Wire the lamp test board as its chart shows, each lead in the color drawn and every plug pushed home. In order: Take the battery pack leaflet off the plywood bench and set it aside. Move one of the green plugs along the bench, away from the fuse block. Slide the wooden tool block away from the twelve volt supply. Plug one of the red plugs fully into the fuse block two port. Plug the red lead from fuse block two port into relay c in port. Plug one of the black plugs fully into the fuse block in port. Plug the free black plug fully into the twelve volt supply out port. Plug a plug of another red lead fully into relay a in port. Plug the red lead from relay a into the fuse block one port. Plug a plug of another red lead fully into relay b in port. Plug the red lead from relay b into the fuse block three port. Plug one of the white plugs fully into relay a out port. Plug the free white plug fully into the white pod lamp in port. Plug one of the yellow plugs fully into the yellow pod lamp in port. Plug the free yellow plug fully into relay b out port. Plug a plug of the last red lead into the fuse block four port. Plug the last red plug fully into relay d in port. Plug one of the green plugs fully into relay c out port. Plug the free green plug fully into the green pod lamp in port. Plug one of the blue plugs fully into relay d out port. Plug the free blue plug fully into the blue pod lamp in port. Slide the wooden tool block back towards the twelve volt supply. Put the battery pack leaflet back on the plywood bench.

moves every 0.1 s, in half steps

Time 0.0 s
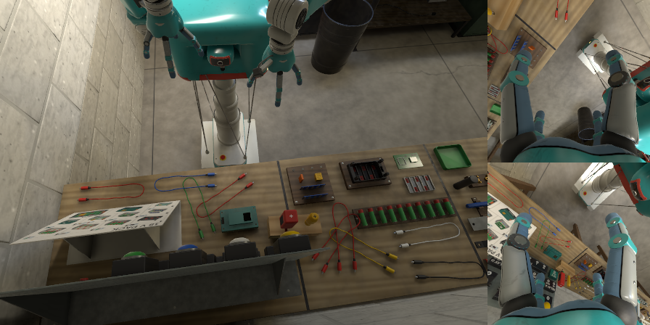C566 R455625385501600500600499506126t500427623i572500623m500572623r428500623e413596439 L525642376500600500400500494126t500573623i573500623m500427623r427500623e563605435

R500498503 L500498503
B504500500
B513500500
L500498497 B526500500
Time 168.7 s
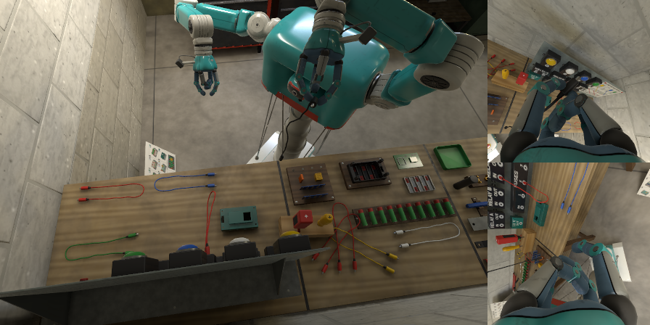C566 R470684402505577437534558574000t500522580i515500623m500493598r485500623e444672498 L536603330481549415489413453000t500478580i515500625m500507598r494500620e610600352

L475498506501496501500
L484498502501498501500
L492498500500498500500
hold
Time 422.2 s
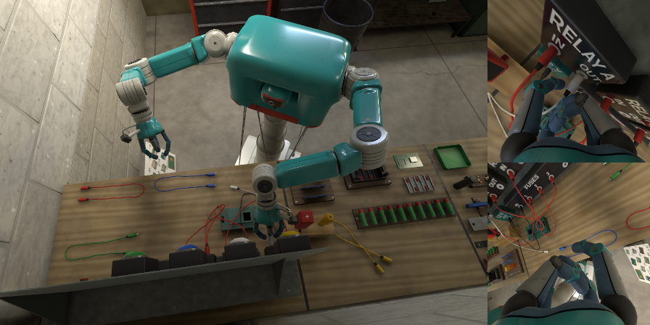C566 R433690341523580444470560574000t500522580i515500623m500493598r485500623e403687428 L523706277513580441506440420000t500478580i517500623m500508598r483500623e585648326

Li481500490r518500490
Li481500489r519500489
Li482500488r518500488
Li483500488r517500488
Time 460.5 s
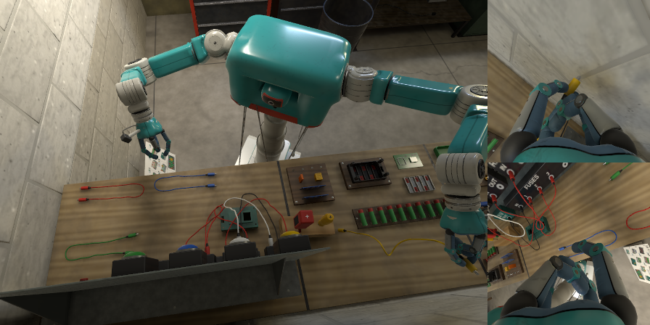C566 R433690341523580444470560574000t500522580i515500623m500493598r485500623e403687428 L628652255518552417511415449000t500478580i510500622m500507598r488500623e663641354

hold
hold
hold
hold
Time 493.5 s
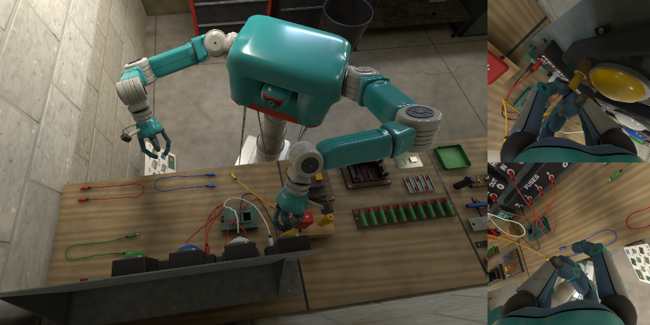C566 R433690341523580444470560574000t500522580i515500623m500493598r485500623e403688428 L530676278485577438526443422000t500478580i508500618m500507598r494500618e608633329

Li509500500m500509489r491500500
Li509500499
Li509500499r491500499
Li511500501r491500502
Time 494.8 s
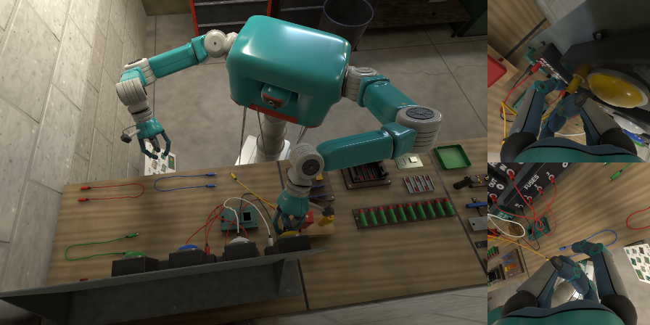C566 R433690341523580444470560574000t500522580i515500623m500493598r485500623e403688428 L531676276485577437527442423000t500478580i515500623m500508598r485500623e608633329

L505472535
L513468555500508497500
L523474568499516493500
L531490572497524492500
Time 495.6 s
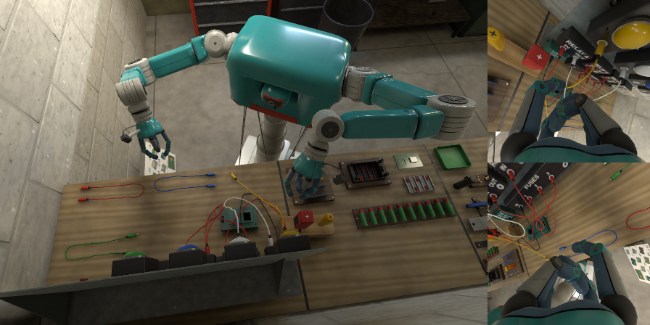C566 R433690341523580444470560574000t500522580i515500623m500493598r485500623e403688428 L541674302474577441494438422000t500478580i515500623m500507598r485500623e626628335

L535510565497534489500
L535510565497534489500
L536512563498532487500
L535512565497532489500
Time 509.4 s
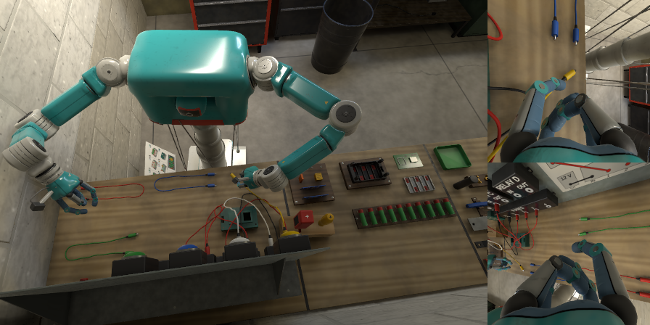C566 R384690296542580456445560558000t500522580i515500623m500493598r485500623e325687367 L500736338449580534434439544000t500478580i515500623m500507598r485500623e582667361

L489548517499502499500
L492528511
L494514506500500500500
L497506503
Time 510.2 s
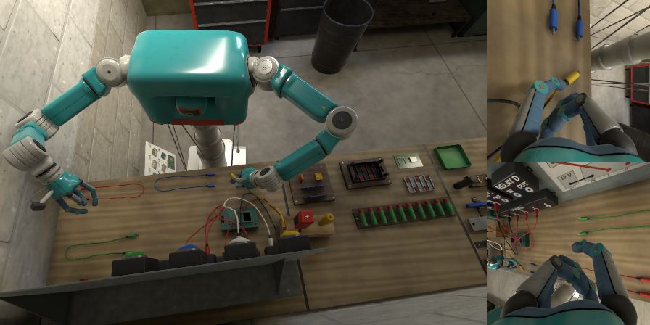C566 R384690297542580456445560558000t500522580i515500623m500492598r485500623e325687367 L499743340450580534434440544000t500478580i515500623m500508598r485500623e581671359

hold
hold
hold
hold
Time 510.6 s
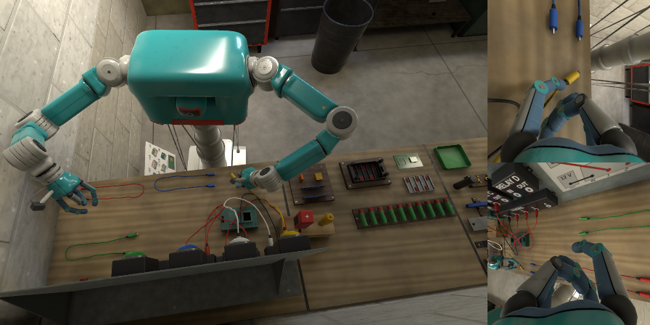C566 R384690297542580456445560558000t500522580i515500623m500493598r485500623e325687367 L499743340450580534434440544000t500478580i515500623m500507598r485500623e581671359

L499498501
L496500504500502500500
L494504506
L493506507500502500500
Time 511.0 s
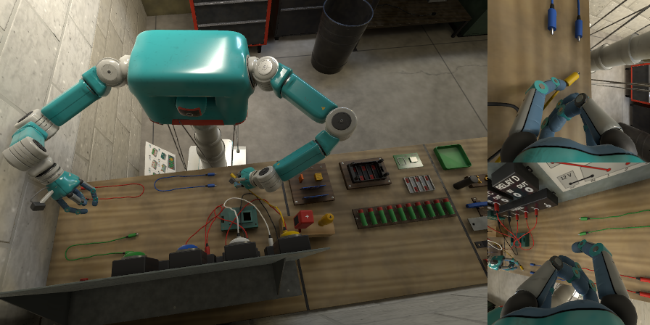C566 R384690297542580456445560558000t500522580i515500623m500493598r485500623e325687367 L498744341450580534434440545000t500478580i515500623m500508598r485500623e580672358

L492504506500502500500
L492504506500504500500
L493504504
L494504506500502500500
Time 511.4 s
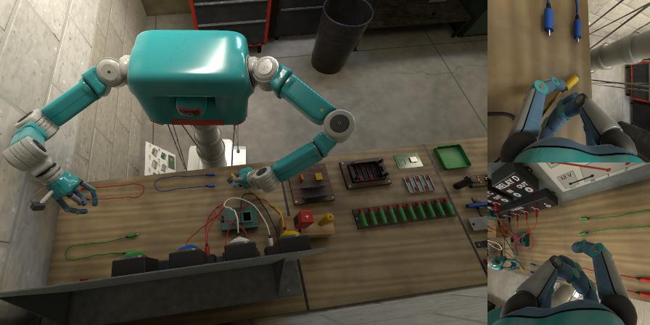C566 R384690297542580456445560558000t500522580i515500623m500493598r485500623e325687367 L496745341451580535435440546000t500478580i515500623m500507598r485500623e579673357

L493504507499502499500
L492504506
L493504504499502501500
L496506504
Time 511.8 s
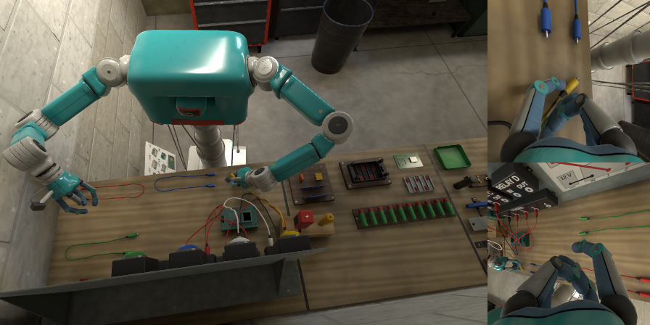C566 R384690297542580456445560558000t500522580i515500623m500493598r485500623e325687367 L495747342451580535436440547000t500478580i515500623m500508598r485500623e578674356

L497506503500502500500
L497508503
L500508503
L500508503
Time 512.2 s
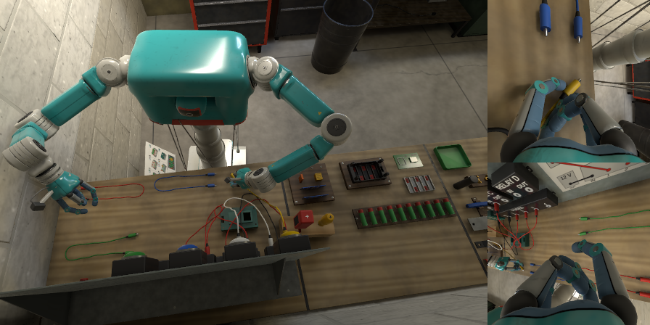C566 R384690297542580456445560558000t500522580i515500623m500493598r485500623e325687367 L494748343452580536436440548000t500478580i515500623m500508598r485500623e577675355

L500506503
L501498501 B500500500
Li499500501
Lr499500501
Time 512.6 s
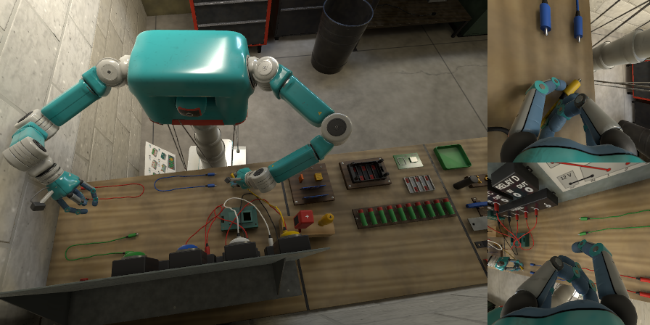C566 R384690297542580456445560558000t500522580i515500623m500493598r485500623e325687367 L494748342452580536436440548000t500478580i515500623m500507598r485500623e578675356

hold
L500498503
Li501500500
Li485500494r514500495
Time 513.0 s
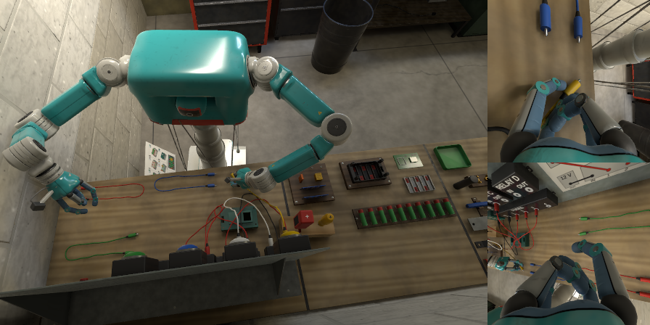C566 R384690297542580456445560558000t500522580i515500623m500493598r485500623e325687367 L494748343452580536436440548000t500478580i514500623m500508598r485500623e578675356

Li483500492r516500493
L499498501
hold
hold
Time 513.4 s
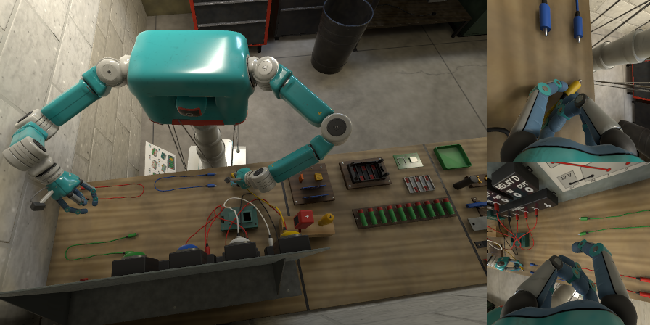C566 R384690297542580456445560558000t500522580i515500623m500493598r485500623e325687367 L494748343452580536436440548000t500478580i511500623m500507598r488500623e577675355

hold
hold
hold
hold
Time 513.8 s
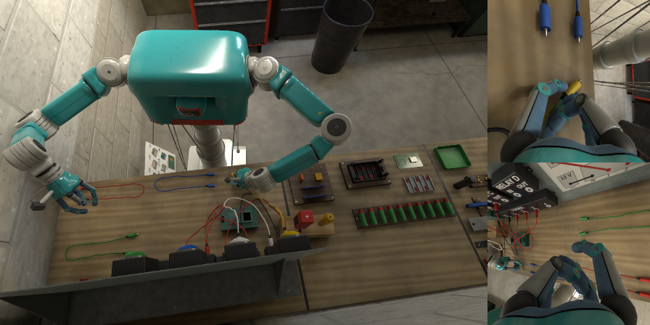C566 R384690297542580456445560558000t500522580i515500623m500493598r485500623e325687367 L494748343452580536436440548000t500478580i511500623m500508598r488500623e577675355

hold
L494476494499494501500
L487454487496486504500
L481446482493478504500
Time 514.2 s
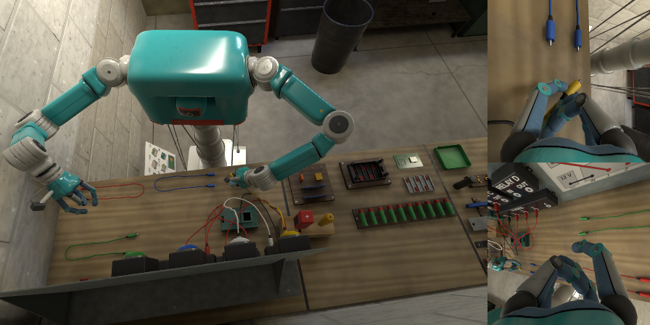C566 R384690297542580456445560558000t500522580i515500623m500492598r485500623e325687367 L492743340448580531434440544000t500478580i511500623m500508598r488500623e578673356

L477450478492470506500
L477460478492466506500
L477464478490466504500
L477466478490466504500
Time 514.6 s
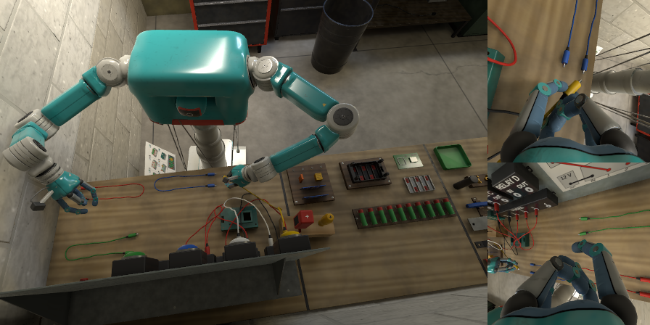C566 R384690297542580456445560558000t500522580i515500623m500493598r485500623e325687367 L487734335440579511426440531000t500478580i511500623m500507598r488500623e580667358

L476466479490468504500
L477466480490468504500e493460499
L477468480490466504500e487456496
L477468480490466504500
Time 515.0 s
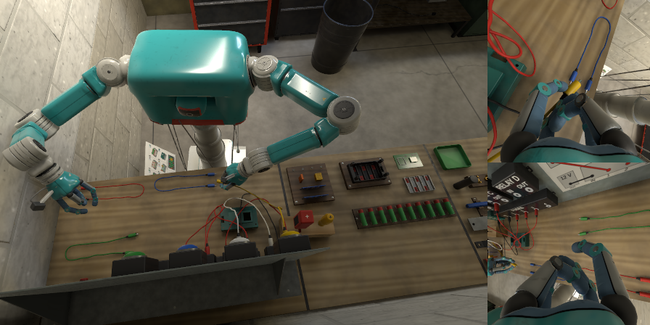C566 R384690297542580456445560558000t500522580i515500623m500493598r485500623e325687367 L482728330438578490422440517000t500478580i511500623m500508598r488500623e578659358

L476468482492466503500
L477470483492466503500
L481474485490466502500
L486478486489466500500
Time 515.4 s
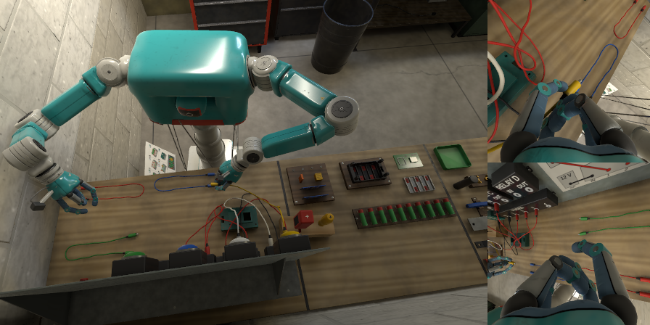C566 R384690297542580456445560558000t500522580i515500623m500493598r485500623e325687367 L478723325442575470421439502000t500478580i511500623m500507598r488500623e576657356

L486480486489466497500e483516480
L487482487490466496500e471512475
L489482489490464496500e469512472
L490484490489464497500e467512471
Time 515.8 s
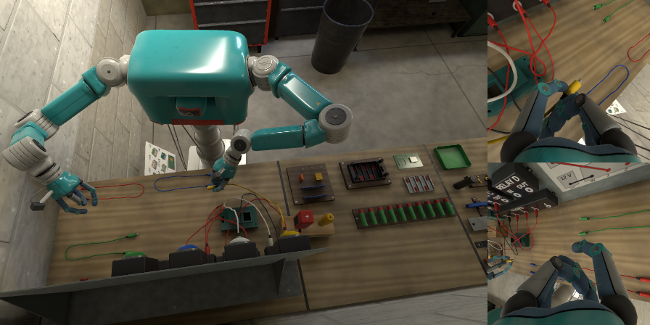C566 R384690297542580456445560558000t500522580i515500623m500493598r485500623e325687367 L476719322454574451420441486000t500478580i511500623m500507598r488500623e571660351

L490484490489466497500
L487484490490468496500
L487484490490466496500
L490484490490466496500
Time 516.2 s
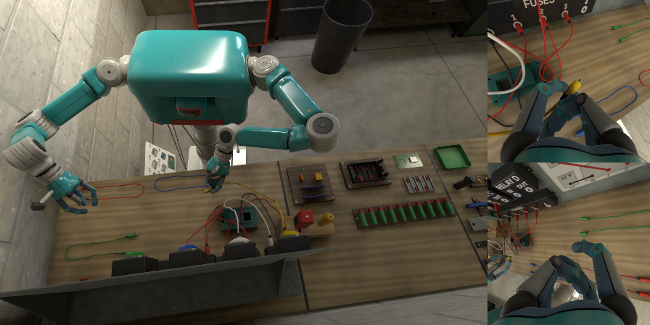C566 R384690297542580456445560558000t500522580i515500623m500493598r485500623e325687367 L474717319468571437423441474000t500478580i511500623m500508598r488500623e561662344

L490484490490466496500
L490484490490466496500e430492474
L489486489490466496500e428490477
L489486489490468493500e430498480
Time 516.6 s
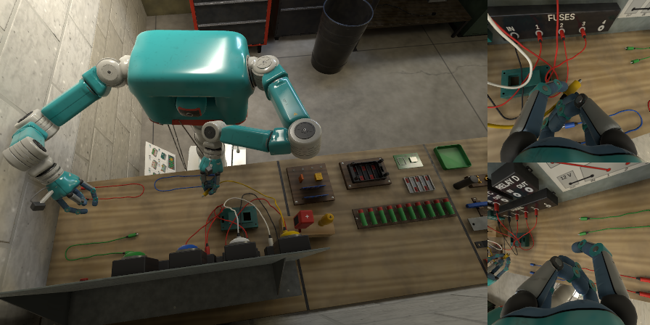C566 R384690297542580456445560558000t500522580i515500623m500493598r485500623e325688367 L472713316490566425431441458000t500478580i511500623m500507598r488500623e547661339

L490486490491470494500
L496490496494480497500
L499494501
hold
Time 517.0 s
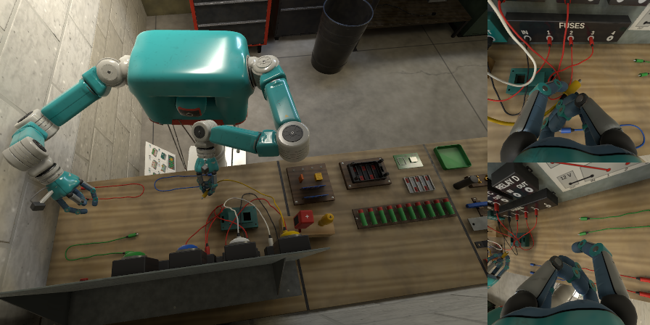C566 R384690297542580456445560558000t500522580i515500623m500493598r485500623e325687367 L471712315500563422435441452000t500478580i511500623m500508598r488500623e538661337

hold
L499494496497486497500e472484498
L500490489494472494500e446466498
L500486486494468492500e438462501
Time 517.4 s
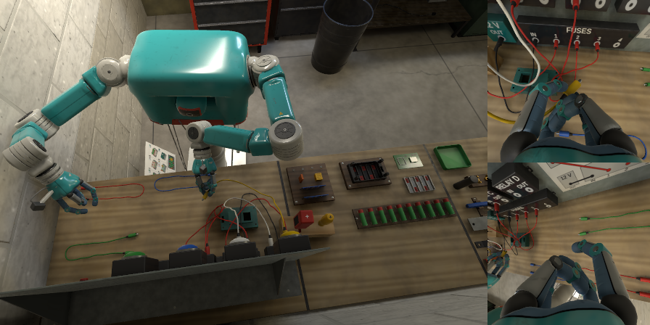C566 R384690297542580456445560558000t500522580i515500623m500493598r485500623e325687367 L471711313512561422440441445000t500478580i511500623m500507598r488500623e533658336

L505488486496466490500e445468502
L510488484496466490500e448468505
L511488483496466490500e451468508
L513488484497468489500e452474509
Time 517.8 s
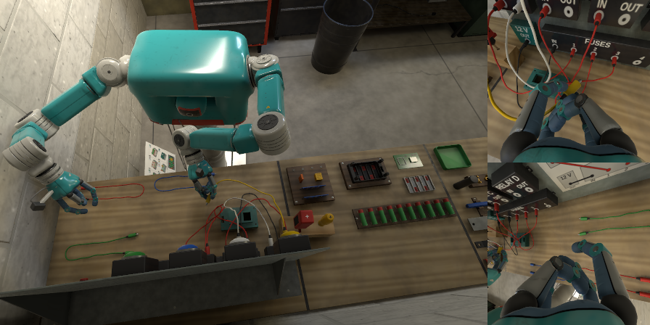C566 R384690297542580456445560558000t500522580i515500623m500493598r485500623e325687367 L473709310533557425450443435000t500478580i511500623m500507598r488500623e521651337

L513488484497468489500e453476510
L514488483497466489500e453480510
L513488484497466489500e455480512
L513488484497466489500e453482513
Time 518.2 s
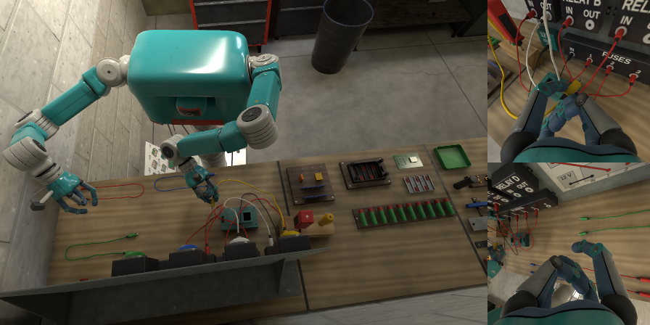C566 R384690297542580456445560558000t500522580i515500623m500493598r485500623e325687367 L477707307555552435463445425000t500478580i511500623m500508598r488500623e512646340

L514490480496468490500e456486513
L524492462497470492500e463490512
L532494442497474492500e469490512
L539498426499484496500e483496506
